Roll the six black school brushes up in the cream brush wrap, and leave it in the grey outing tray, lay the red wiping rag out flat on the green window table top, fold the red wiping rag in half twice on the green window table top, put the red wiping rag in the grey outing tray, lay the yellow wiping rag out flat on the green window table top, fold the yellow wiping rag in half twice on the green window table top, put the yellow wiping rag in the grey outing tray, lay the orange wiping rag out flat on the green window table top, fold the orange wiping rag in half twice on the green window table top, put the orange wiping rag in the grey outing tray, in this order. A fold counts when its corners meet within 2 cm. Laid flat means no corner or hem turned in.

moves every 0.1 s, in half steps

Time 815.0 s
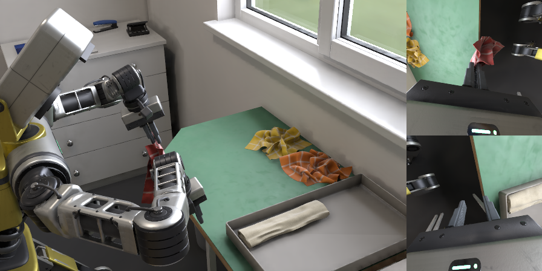C530 R482705492518597519588476542039e476639411 L455677551527596506406527480003e412661604

L476478496496500518500e500460506
L476482496495500520500e498464506
L478486497496500518500e499474504
L482486498497500514500e499474502
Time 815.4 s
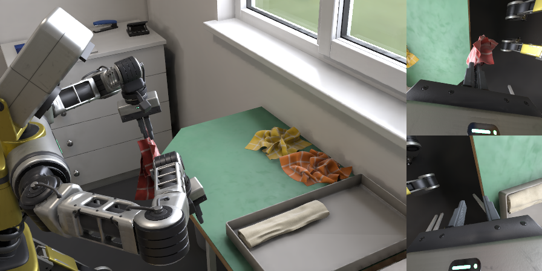C530 R482705492518597519588476542039e476639411 L450673551514599504403515479003e411653605

L488492498499500510500e499482504
L492494499498500506500e494482504
L494498500499502504500e494486504
L496498501499504502500e494488504
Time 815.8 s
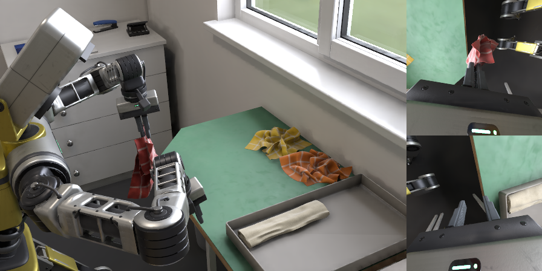C530 R482705492518597519588476542039e476639411 L449672551510599503403510480003e411649605

L494500498500508500500e492484506
L491498497502510501500e491482508
L488498498502514501500e489478507
L488498498502518501500e483472511
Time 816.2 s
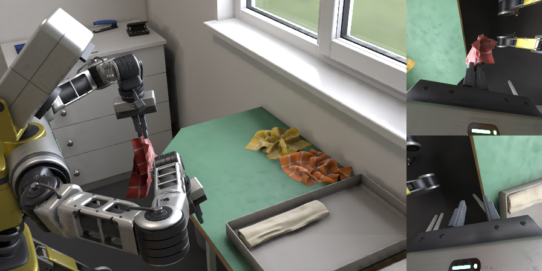C530 R482705492518597519588476542039e476639411 L447672550510599503401510489003e409645607

L485498499502522501500e485472507
L484496497502526501500e485474507
L484498497502530501500e483472507
L484498497503534503500e486470504
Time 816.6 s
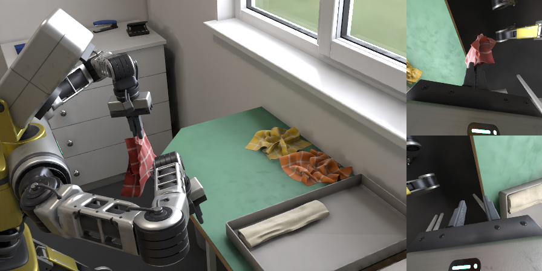C530 R482705492518597519588476542039e476639411 L443672550510599503401510509003e405639608

L484498497503536503500e486472504
L486498497504536501500e484472505
L487498500504536501500e484474503
L492498499504536501500
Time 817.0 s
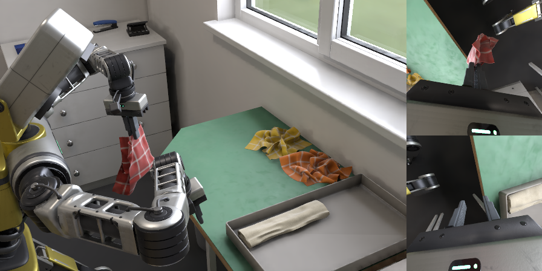C530 R482705492518597519588476542039e476639411 L441671549509600503407508535004e402633609

L494498498503536503500
L496500499503536503500
L498500499504536501500e495492502
L500500500504536501500e491482501
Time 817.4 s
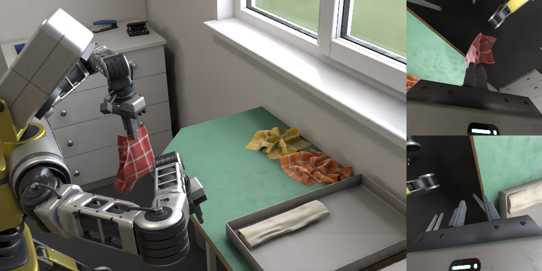C530 R482705492518597519588476542039e476639411 L440671549509600503419505559004e402633609

L500500500504536501500
L500500500501536503500
L500500500501536503500
L500500500504536501500
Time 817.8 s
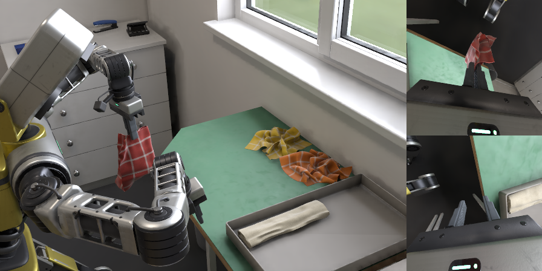C530 R482705492518597519588476542039e476639411 L440671549508600503438503578004e402633609

L500500500504536501500
L500500500504536501500
L502500501503536503500e498490499
L500500500503538503500e492478499
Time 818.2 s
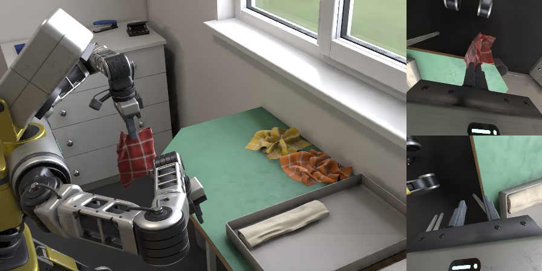C530 R482705492518597519588476542039e476639411 L440671549507600503461500592004e402633609

L500500500502536501500
L500500500502536501500
L500500500504536501500
L500500500503536503500
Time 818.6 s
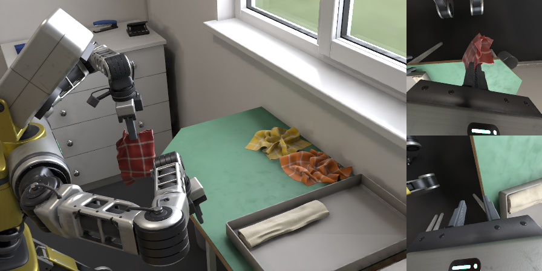C530 R482705492518597519588476542039e476639411 L440671549507600503487498599004e402632609

L500500500501536503500
L500500500502536501500
L500500500504536501500
L500500500503536503500e496488501
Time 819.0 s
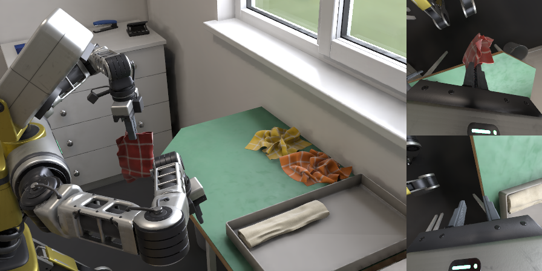C530 R482705492518597519588476542039e476639411 L440671549506600503514496599004e403634609

L500500500501536503500e489480502
L500498500502536501500
L500500500502536501500
L500500500502536501500
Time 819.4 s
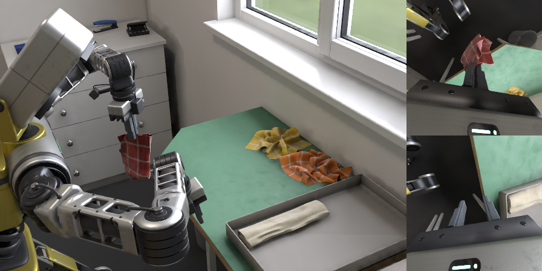C530 R482705492518597519588476542039e476639411 L440671549506600503540495591004e402632609

L500500500501536503500
L500500500503538503500
L500500500504538501500
L500500500502536501500e496492501
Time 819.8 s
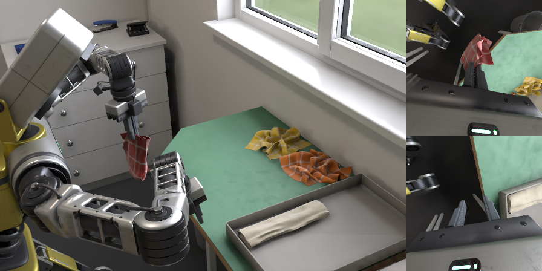C530 R482705492518597519588476542039e476639411 L440671549505600503564494577004e403633609

L500500500501534503500e492480499
L500500500501534503500
L500500500502532501500
L500500500502528501500
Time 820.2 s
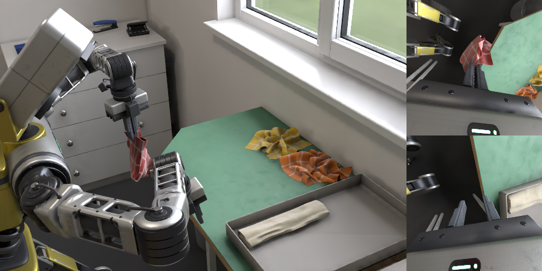C530 R482705492518597519588476542039e476639411 L440671549505600503581494559004e402631609

L500500500502524501500
L500500500500520500500
L500500500500516500500
L500500500500512500500
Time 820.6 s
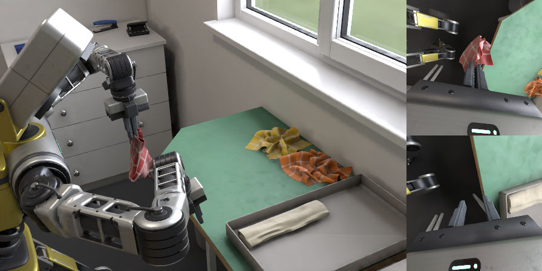C530 R482705492518597519588476542039e476639411 L440671549505600503588494547004e402633609

L500500500502508501500
L500500500502506501500
hold
hold
hold
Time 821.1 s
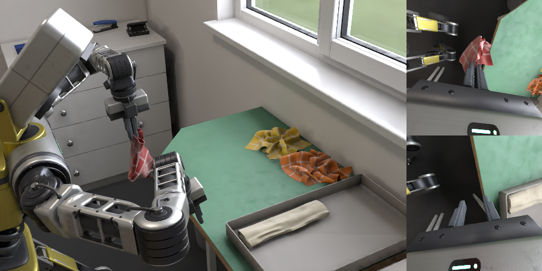C530 R482705492518597519588476542039e476639411 L440671549505600503590494544004e403633608

hold
hold
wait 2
L500498500499502502500
L502498501499504502500
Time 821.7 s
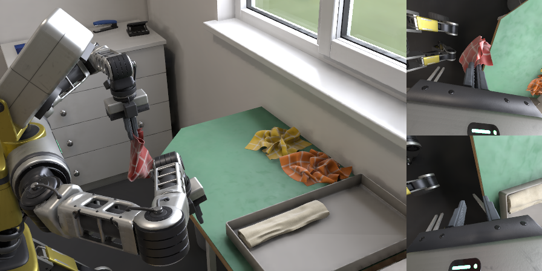C530 R482705492518597519588476542039e476639411 L440671549504600503590495543004e403633608

L504498501500508500500
L503498503500512500500e496494501
L503496503500516500500e491484501
L505494504500520500500e492482499
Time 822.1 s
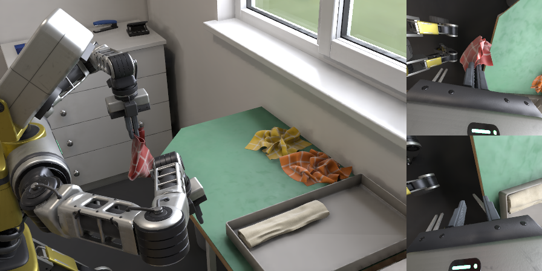C530 R482705492518597519588476542039e476639411 L441671549504600503593495536004e402631608

L507494504502526501500
L509494505502528501500
L511492506502530501500
R499498504503502499500 L511492506502532501500
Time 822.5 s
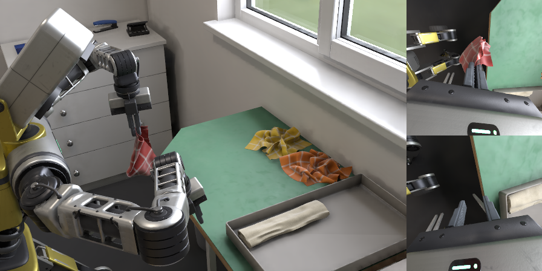C530 R482705492518597519588476542039e476639411 L442669551504600503599495516004e402631608

R499498508504504499500 L513492506502532501500e501496498
R499498510506504500503 L514492507502532501500e496488499
R499496515509506499500 L514492509502530501500e496488499
R499494516511508499500 L514492509500530500500
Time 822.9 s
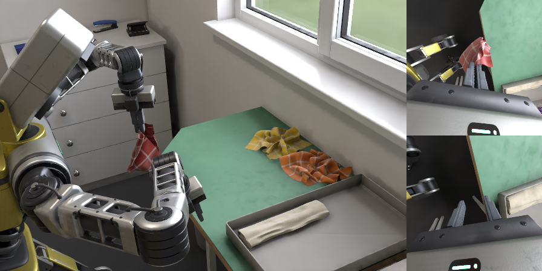C530 R482704494519595523589473537042e476639411 L445667552504600503600496493004e402629608

R499492521511508499500 L516492510500532500500e498494499
R499492523513508500504 L518492510502532501500e497486497
R498492525515508501500 L520492511502532501500e499488496
R498492525515510501503 L520492511502530501500
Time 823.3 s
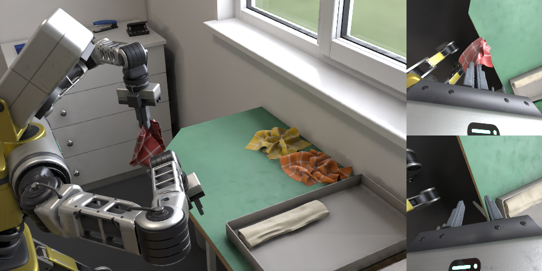C530 R481703499521593530591470529046e477640411 L449666554504600502595497470004e402628607

R499492529515510501500 L519494513502530501500
R498490531514508503503 L521494513502532501500
R499490534516508503500 L523494512502532501500e501492496
R499490534515508505500 L523494512502532501500e498482495
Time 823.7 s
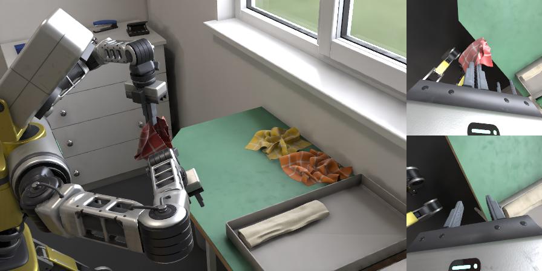C530 R481701505521590538593469520052e478640413 L453664557504600503586498449004e403628606

R497490533515508505500 L523494512503532499500e499488496
R497488533515508505505 L523496514502530501500
R498488535514508507500 L523496514502530501500
R499488534516506508503 L523496512500532500500
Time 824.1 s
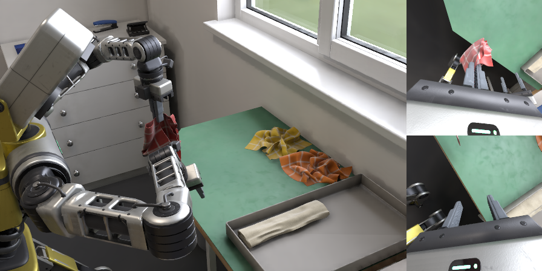C530 R480698513520586547595472511057e479641416 L458663560504600503572499430004e404627605

R497490533516506510500e504498512 L523496512500532500500
R499490534516506510500 L523498512502532501500
R499488534514506509500 L523498512502532501500
R498490531515506511505 L523498512502530501500e504492493
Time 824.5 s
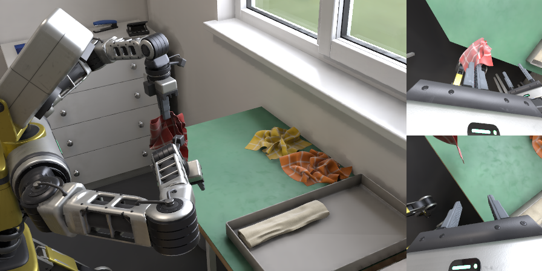C530 R480696520516582555597478504060e481641419 L463663562504600502553500415004e407628604

R499490529515506511500 L521498513502530501500e504492493
R497492527515506511500 L520498511503532499500e506496494
R497492527514506513500 L520500511502532501500
R498492525514504513503 L518500510502530501500
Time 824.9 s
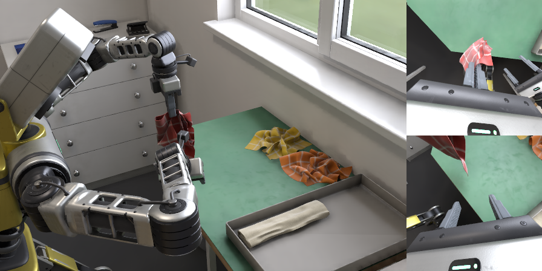C530 R480694526512577563599487497065e481643420 L468663565504600503532501405004e408627603

R499494521513504513500 L514500509502526501500
R501494517511504512500 L513498506500522500500
R499494515509504511500 L511498506500518500500
R498496512508502509500 L509500505500514500500
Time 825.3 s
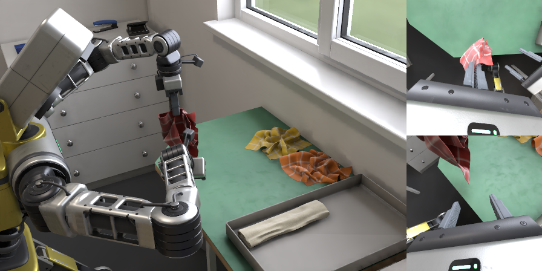C530 R479693530507572569600496494068e482644420 L470662567504600502516502401004e409628602

R499496508506500506500 L508502503500510500500
R500498506503500503500 L504500501500506500500
L502500501
hold
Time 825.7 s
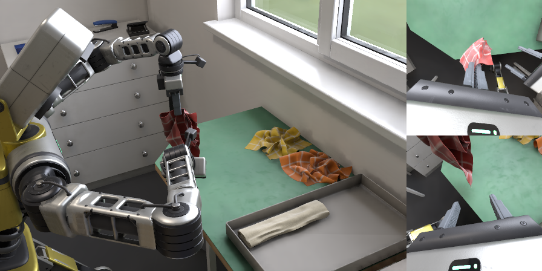C530 R479692531505571571600500494068e482645421 L471662567504600502511502401004e410628602

hold
hold
hold
hold
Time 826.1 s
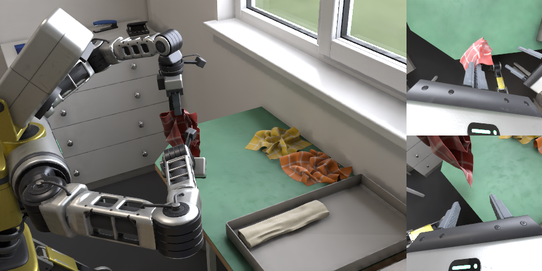C530 R479693531505571571600500494068e482645421 L471662567504600502511502401004e410628602

hold
hold
hold
hold
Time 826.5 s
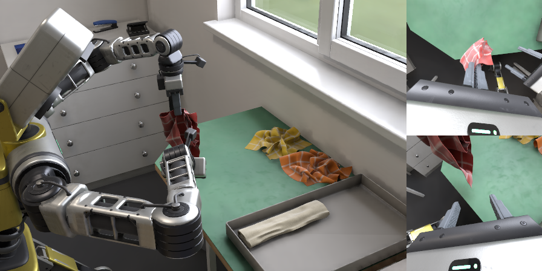C530 R479693531505571571600500494068e482645421 L471662567504600502511502401004e410628602

hold
hold
hold
hold
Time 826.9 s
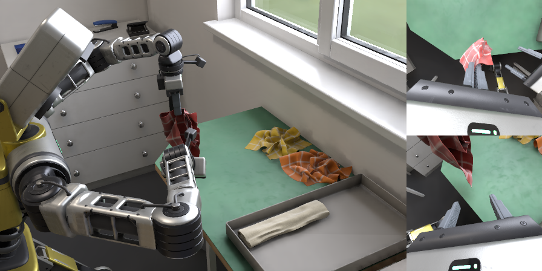C530 R479693531505571571600500494068e482645421 L471662567505600502511502401004e410628602

hold
R500502506502502501500
R497504514504504501497
R497506520504504499500
R499506523504504499500
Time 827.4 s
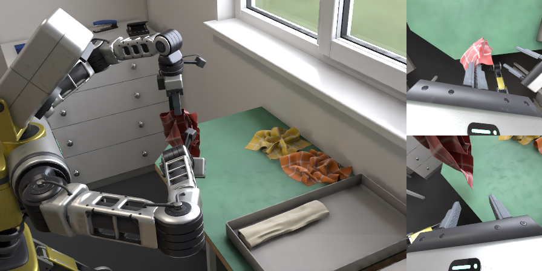C530 R479693533506569572600500491065e483646423 L471662567505600502511502401004e410628602

R497508527504504499500
R497510528506504500496
R498512531507504498500
R500512532505504498497e509512529
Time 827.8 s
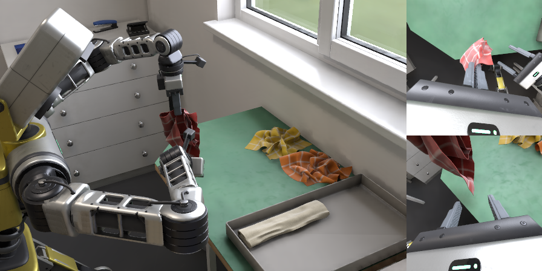C530 R478696539509566574599500489061e485649428 L471662567505600502511502401004e410628602

R499514534504504499500e510512533
R499516534504504499500e508516532 Le500500500
R502516532504504499500
R502516530504504499496
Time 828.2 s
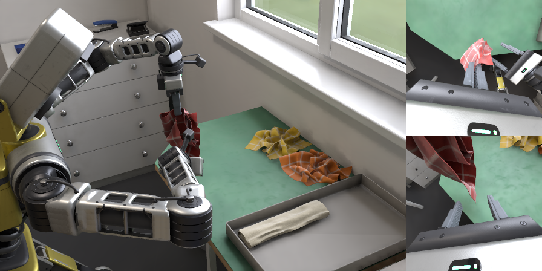C530 R478699547511564576599500486058e486652435 L471662567505600502511502401004e410628602

R503518528504506499500
R504518527504506499500
R504514525506504500500
R504512520507504498495
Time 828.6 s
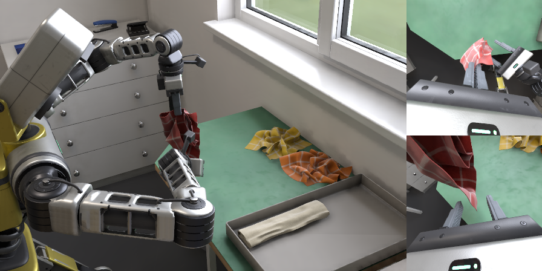C530 R479702552514561578598500482054e487658440 L471662567505600502511502401004e410628602

R502512518505504498500
R502510513504504499500
R501506509
hold
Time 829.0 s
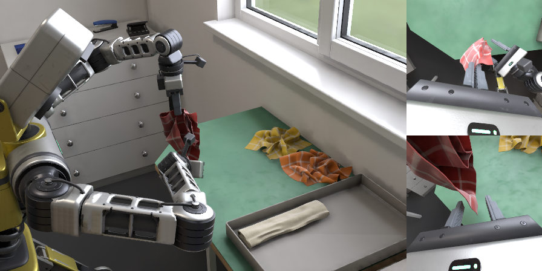C530 R479704555516559579598500480049e487662442 L471662567504600502511502401004e410628602

hold
R501500498500500500486
hold
hold
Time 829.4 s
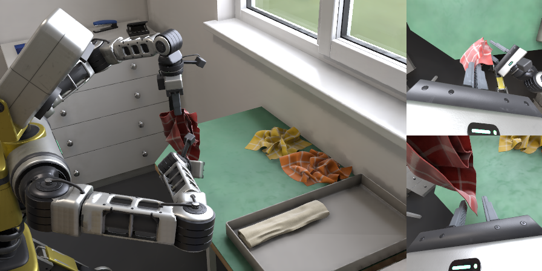C530 R480704555516559579598500480035e487662442 L471662567505600502511502401004e410628602

hold
R500500500500500500486
hold
R500500500500500500488
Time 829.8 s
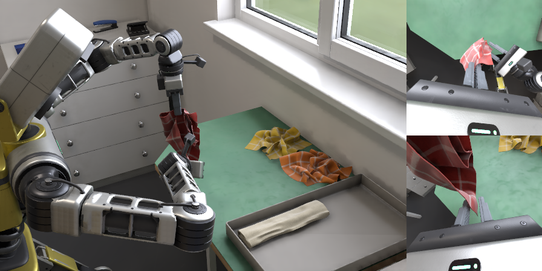C530 R480704555516559579598500480021e487662442 L471662567505600502511502401004e410628602

hold
R500500500500500500495
R500500500500500500495
hold
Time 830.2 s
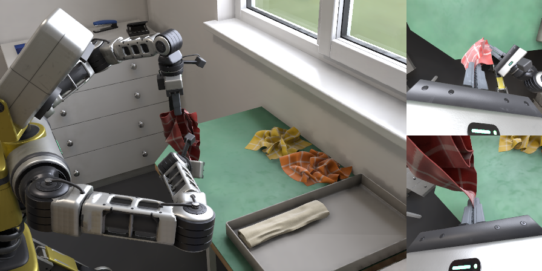C530 R480704555516559579598500480002e487662442 L471662567505600502511502401004e410628602

hold
hold
hold
hold
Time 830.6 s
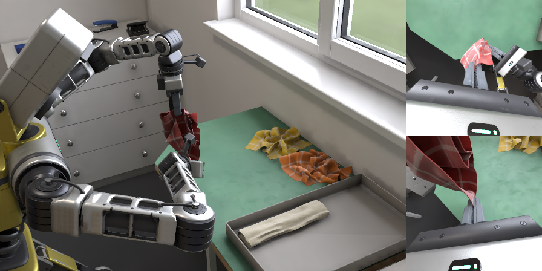C530 R480704555516559579598500480002e487662442 L471662567505600502511502401004e410628602

hold
hold
hold
hold
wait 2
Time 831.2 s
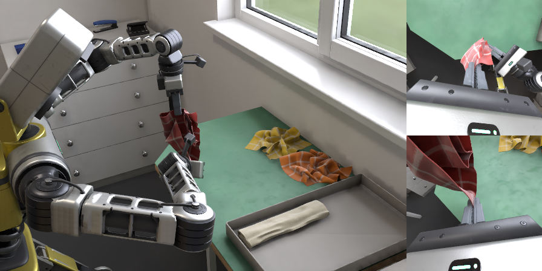C530 R480704555516559579598500480002e487662442 L471662567505600502511502401004e410628602

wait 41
L500500500500500500496
hold
hold
L500500500500500500509
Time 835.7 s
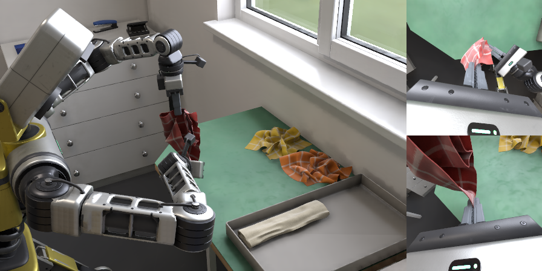C530 R480704555516559579598500480002e487662442 L471662567504600502511502401003e410628602

L500498500
L499496502
L499492502
L499492502
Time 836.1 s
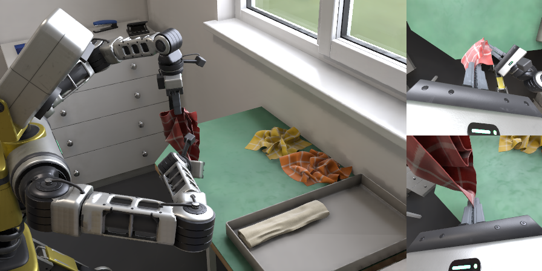C530 R480704555516559579598500480002e487662442 L471662567505600502511502401004e410628602

L499490502
L497490503
L497490503e496488499
L499490504e492480497
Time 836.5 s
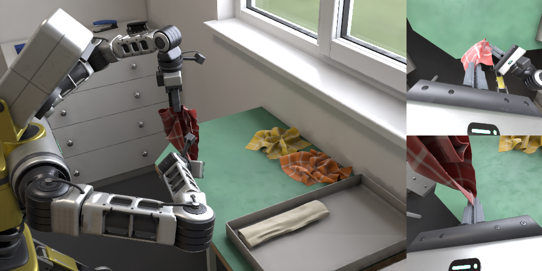C530 R480704555516559579598500480002e487662442 L471660568504600502511502401004e409627601

R500500500 L499488504e492478497
L499488504e492482497
L499490504
L499492502
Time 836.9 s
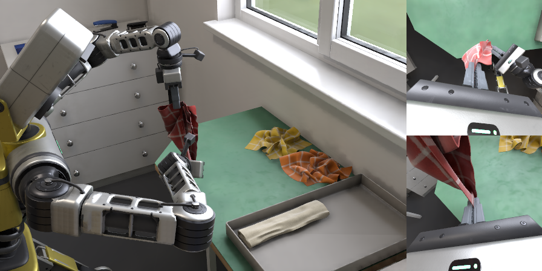C530 R479704555516559579598500480002e487662442 L471658569504600502511502401004e408623601

L499492502
L499492502
hold
hold
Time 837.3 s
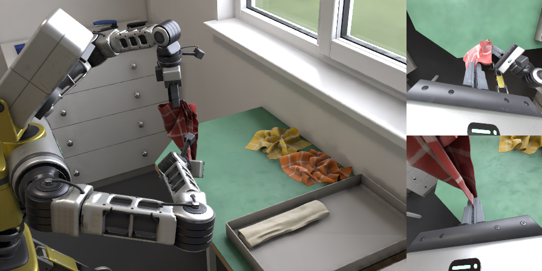C530 R479704555516558579598500480002e487662442 L471657569504600502511502401004e408623601

hold
hold
L500498500502500501490
hold
hold
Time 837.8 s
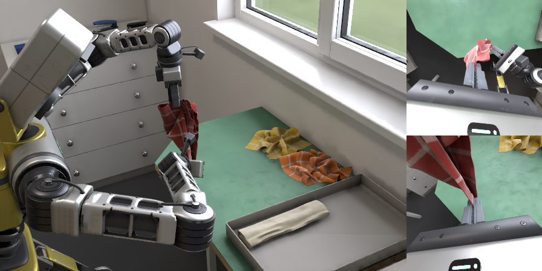C530 R479704555516558580598500480002e487662442 L471657569504600503511502401003e408623601

hold
hold
hold
hold
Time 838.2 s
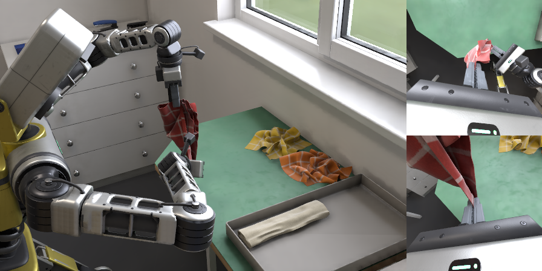C530 R479704555516558580598500480002e487662442 L471657569504600503511502401003e408623601

R500502500500500500514
hold
hold
R500500500
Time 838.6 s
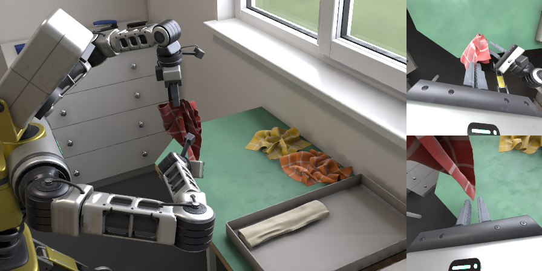C530 R479704555516558579598500480016e487662442 L471656569504600503511503401003e408623601

R500500500500500500514
hold
R501498498
R498494493498498499500
